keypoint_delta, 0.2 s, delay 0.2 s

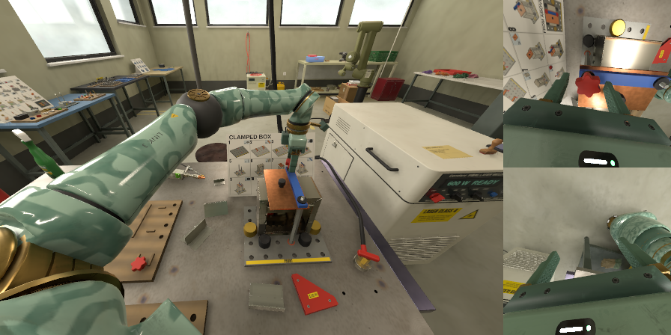R 506 359 -191, -1 100 -1, -85 -1 -53, 110. L 140 343 484, -1 100 0, -10 0 -99, 64. Base. Head 33 37. Camera 611, 0 60 80, 100 0 0

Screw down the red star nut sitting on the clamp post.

R500500500 L501500499561500520439499483 B500500500
